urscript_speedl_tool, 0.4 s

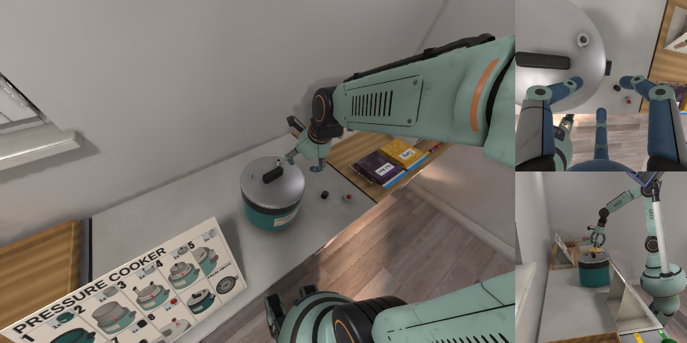R 152 406 397, 0 94 34, 98 -7 19, 62, tips 0 -39 147, 34 19 146, -34 20 147. Base. Camera 1511, 0 76 65, 100 0 0

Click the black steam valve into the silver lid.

speedl(in_tool([-0.031, 0.202, 0.097, -0.14, 0.06, -0.09]), a=5)
rq_move(143)
set_thumb([0.000, 0.000, 0.000])
set_index([0.000, 0.000, 0.000])
set_middle([0.000, 0.000, 0.000])
set_base([0.000, 0.000, 0.000])
